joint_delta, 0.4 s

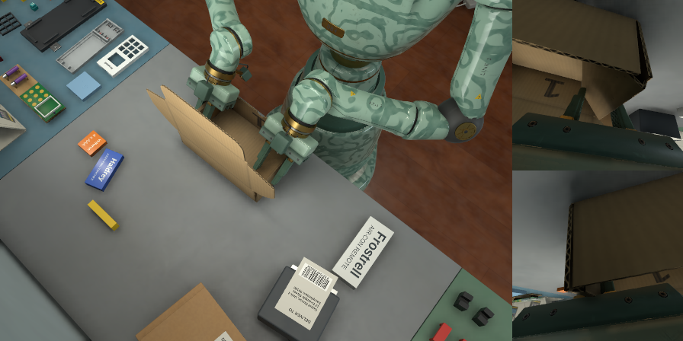R joints 22 25 -50 108 25 -90 81, 467 -130 31, 60 0 -80, 0 100 0, 9. L joints 27 21 -54 109 29 -96 88, 469 84 58, 61 -5 -79, 1 100 -5, 42. Torso joints 357. Base. Camera 791 317 935, -32 -26 -91, -65 76 1

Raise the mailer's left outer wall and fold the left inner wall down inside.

R496507491494472532502491 L498499487477477477490487 B500500500
